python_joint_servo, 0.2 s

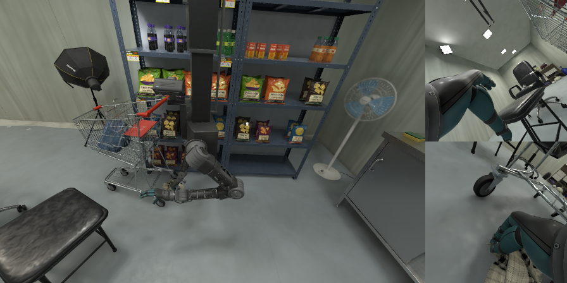R joints -1 24 -65 43 98 19 -42, 216 -260 36, -8 -1 -100, 98 17 -8, 0, tips 15 38 126, 21 52 126, 4 49 127, -13 47 121. L joints -52 10 -9 128 35 26 -35, 352 207 535, 86 1 -50, -50 0 -86, 96, tips 15 12 123, 21 -106 124, 4 -106 125, -13 -107 122. Torso joints 9. Base. Camera 113 931 1438, -18 -82 -55, -98 17 6
right.servo_j([-0.019, 0.422, -1.140, 0.749, 1.704, 0.323, -0.739])
right.gripper.move(0.000)
right.move_thumb(0.015, 0.038, 0.126)
right.move_index(0.021, 0.052, 0.126)
right.move_middle(0.004, 0.049, 0.127)
right.move_ring(-0.013, 0.047, 0.121)
left.servo_j([-0.904, 0.181, -0.164, 2.237, 0.612, 0.449, -0.618])
left.gripper.move(0.096)
left.move_thumb(0.015, 0.012, 0.123)
left.move_index(0.021, -0.106, 0.124)
left.move_middle(0.004, -0.106, 0.125)
left.move_ring(-0.013, -0.107, 0.122)
torso.move(0.009)
base.move(0.000, 0.000, 0.000)

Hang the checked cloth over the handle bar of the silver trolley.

right.servo_j([-0.019, 0.424, -1.141, 0.748, 1.701, 0.323, -0.734])
right.move_thumb(0.017, 0.064, 0.115)
right.move_index(0.020, 0.037, 0.120)
right.move_middle(0.005, 0.040, 0.122)
right.move_ring(-0.012, 0.047, 0.122)
left.servo_j([-0.903, 0.180, -0.166, 2.235, 0.611, 0.450, -0.619])
